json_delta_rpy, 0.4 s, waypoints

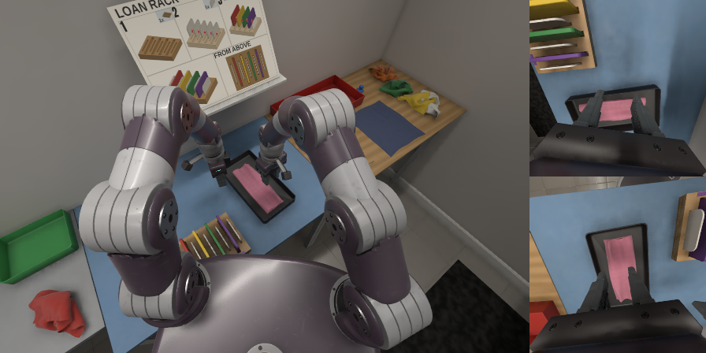R 461 21 971, 0 0 -100, -70 71 0, 37. L 449 200 973, 0 0 -100, 91 41 0, 49. Base. Head 5 57. Camera 14 6 1676, 54 4 -84, 8 -100 0

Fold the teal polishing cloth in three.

{"right": {"position": {"x": -0.7, "y": -0.1, "z": 0.2}}, "left": {"position": {"x": -0.7, "y": -0.1, "z": 0.3}}, "base": {"forward": 5.8, "left": 17.1, "turn_left": 12.5}, "head": {"pan": 0.1, "tilt": 0.0}}
